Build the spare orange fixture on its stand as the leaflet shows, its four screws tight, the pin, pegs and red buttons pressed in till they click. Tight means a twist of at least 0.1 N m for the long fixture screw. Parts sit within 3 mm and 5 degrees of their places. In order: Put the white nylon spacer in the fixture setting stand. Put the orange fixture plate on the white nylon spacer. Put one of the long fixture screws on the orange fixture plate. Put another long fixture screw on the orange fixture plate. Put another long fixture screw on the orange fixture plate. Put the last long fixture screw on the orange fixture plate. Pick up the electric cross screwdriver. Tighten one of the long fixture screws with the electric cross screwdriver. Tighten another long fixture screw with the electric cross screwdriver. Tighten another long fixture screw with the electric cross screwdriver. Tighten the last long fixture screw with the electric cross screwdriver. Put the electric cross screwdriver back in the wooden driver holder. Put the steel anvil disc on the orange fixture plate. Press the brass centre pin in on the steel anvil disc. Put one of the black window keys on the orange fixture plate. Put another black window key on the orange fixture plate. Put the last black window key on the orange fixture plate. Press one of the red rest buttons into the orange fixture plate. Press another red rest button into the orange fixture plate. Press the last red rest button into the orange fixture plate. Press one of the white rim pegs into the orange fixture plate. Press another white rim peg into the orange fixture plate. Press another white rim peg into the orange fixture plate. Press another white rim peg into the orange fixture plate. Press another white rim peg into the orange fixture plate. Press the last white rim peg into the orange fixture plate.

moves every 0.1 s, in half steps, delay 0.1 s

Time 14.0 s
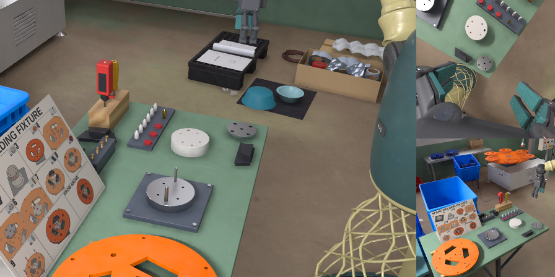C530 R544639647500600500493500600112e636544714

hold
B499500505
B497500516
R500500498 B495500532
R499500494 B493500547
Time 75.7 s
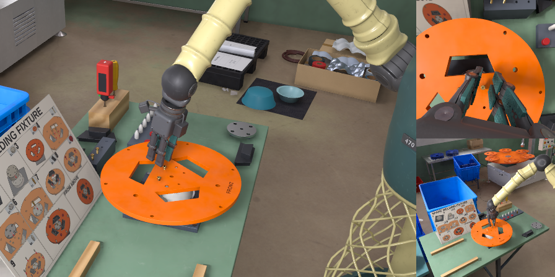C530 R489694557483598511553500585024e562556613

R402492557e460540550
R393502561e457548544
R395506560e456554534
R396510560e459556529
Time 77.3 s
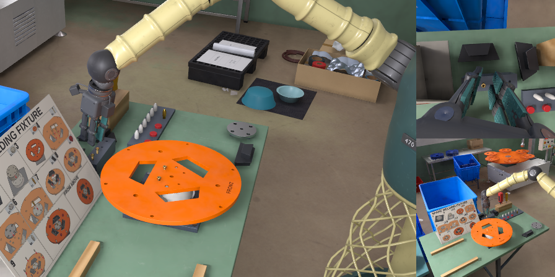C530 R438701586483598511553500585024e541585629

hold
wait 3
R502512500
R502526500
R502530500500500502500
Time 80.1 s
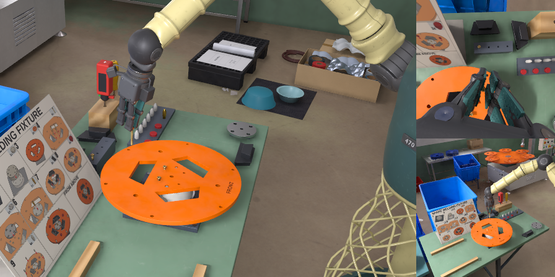C530 R465679572481598511553501585010e560558627

R609508445e541460464
R594506453
R574506463
R555504471
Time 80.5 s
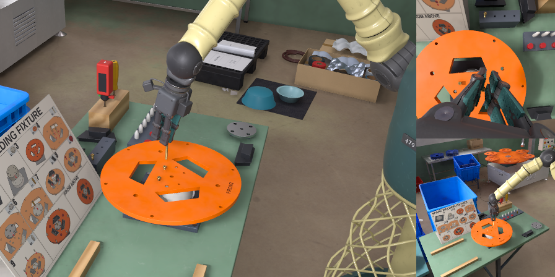C530 R490681560481598511553501585010e569548618

R539504481
R524502487
R513502493
R507500496
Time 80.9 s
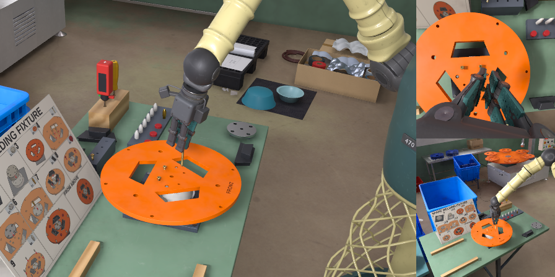C530 R501681555482598511553500585010e574545614

hold
hold
hold
hold
R500500500
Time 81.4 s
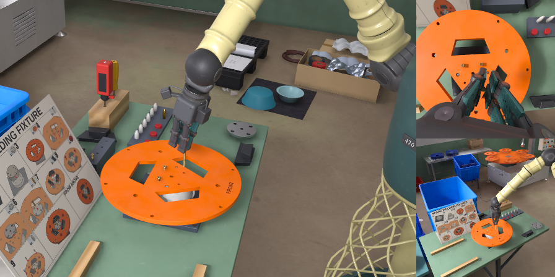C530 R502681554482598511553500585010e574545614

hold
R500502500
hold
R500500500
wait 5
R502500500
R502504498e493504506
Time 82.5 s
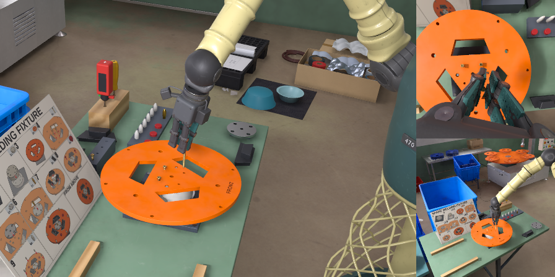C530 R502682554482598511553500585010e574545614

R503508497e492506502
R503512497e495504497
R503510497e497504495
R502510498e497504495
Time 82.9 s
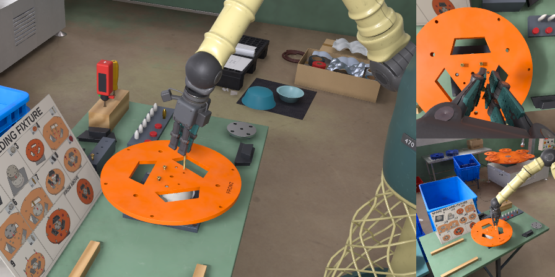C530 R502684554482598511553500585010e573546614

R502510500e497504495
R500512500e497504495
R500510500e497504495
R502510500e497504495
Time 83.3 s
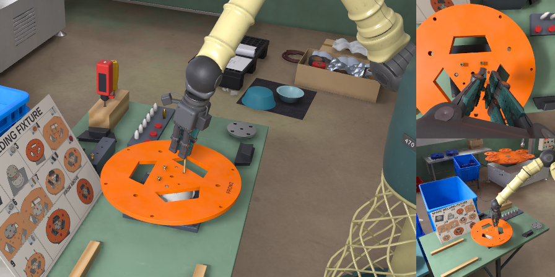C530 R502686554482598511553500585010e572547612

R502510500e497504495
R500510500e495504495
R500510498e495504495
R502510498e497504495
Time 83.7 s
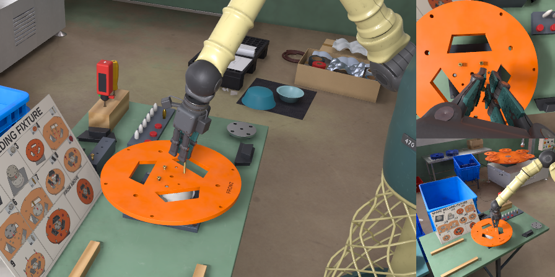C530 R503688554482598511553500585010e571548611

R502510500e497504495
R502510500e497504495
R500512500e497506495
R500512500e497506495
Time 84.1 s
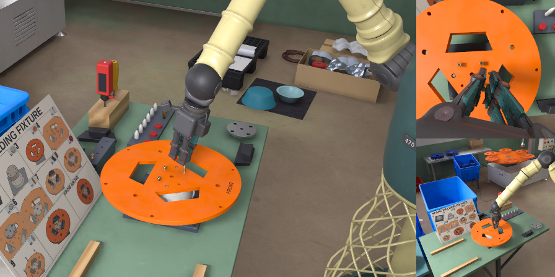C530 R503690554482598511553500585010e570548610

R502510500e495504495
R502508500e495504495
R502510498e497504495
R500510498e497506495
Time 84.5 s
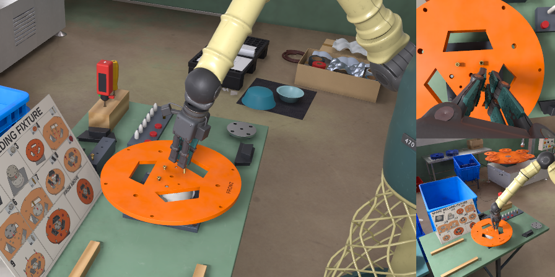C530 R503693554482598511553500585010e569550609

R500510500e497504495
R500510500e495504497
R502510500e495504495
R502510500e497504495
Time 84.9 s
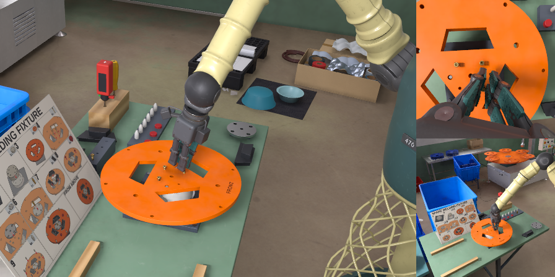C530 R503696553482598511553500585010e568551608

R500508500e497504497
Re500502498
hold
R502498498
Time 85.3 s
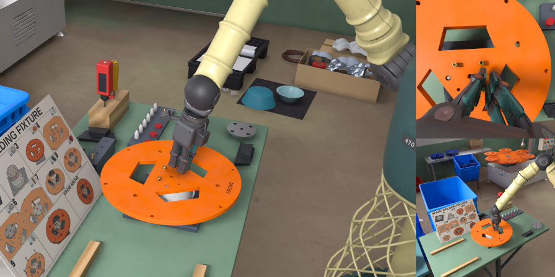C530 R503697554482598511553500585010e568551607

hold
hold
R500500500498500498514
hold
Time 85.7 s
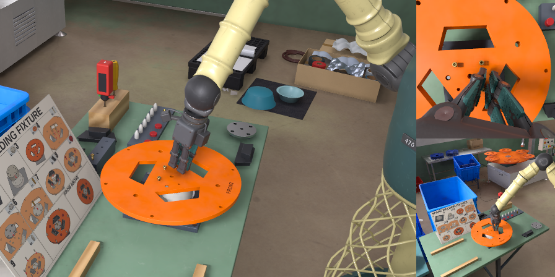C530 R503697554482598512553500585010e568551606

R500500500500500500500
hold
R502496498
R502484500
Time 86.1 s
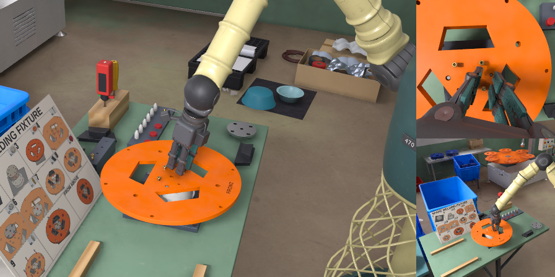C530 R503697553482598511553500585024e568551607

R495470503
R468464511
R433466523
R399480535e459532548
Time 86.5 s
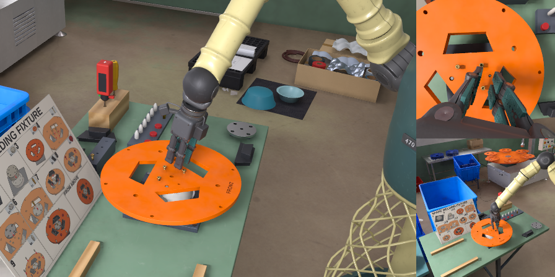C530 R500692554482598511553500585024e568550610

R378494543e445550547
R373504547e443560537
R373506545e445564529
R373508545e447568522
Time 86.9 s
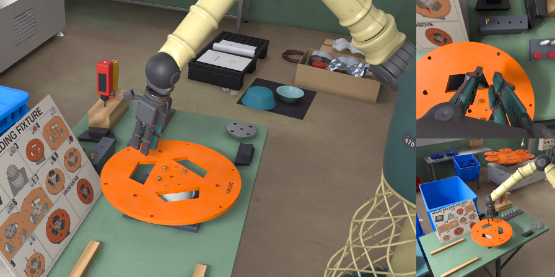C530 R478689562483598511553500585024e558560620

R377510544e450572513
R390516539e454570506
R407522533e459566501
R433526521
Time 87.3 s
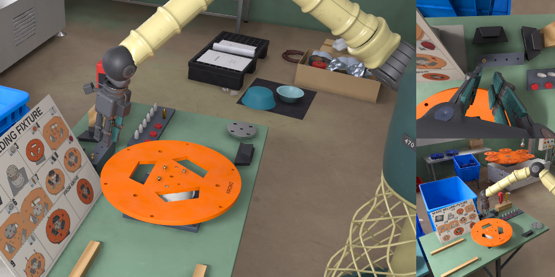C530 R448692573484598511553499585024e546576624

R456528512
R477524507
R492522502
R500512498
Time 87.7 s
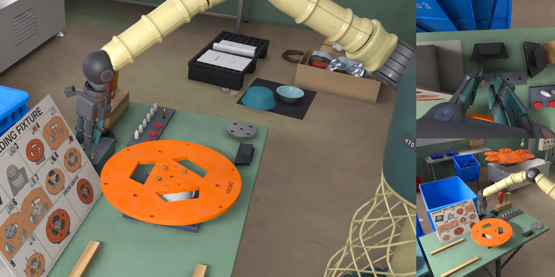C530 R437698577483598511553500585024e541586623

R502506498
hold
hold
hold
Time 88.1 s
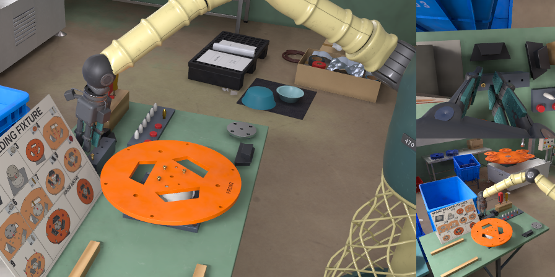C530 R437700577482598511553500585024e540587622

hold
hold
hold
R502498498
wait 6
R502514500
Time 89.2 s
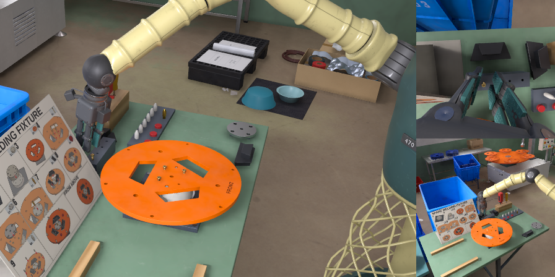C530 R437700577482598511553500585024e540587622

R500528502
R500532502
R500524500
R502510498
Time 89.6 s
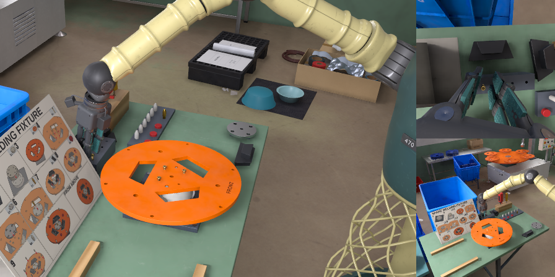C530 R437706577482598511553500585024e539589621

hold
hold
hold
R500500500500500500476
hold
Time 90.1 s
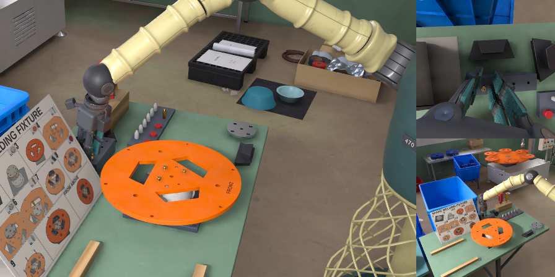C530 R437707577482598511553500585024e539590621

hold
hold
R502496500
R502484500
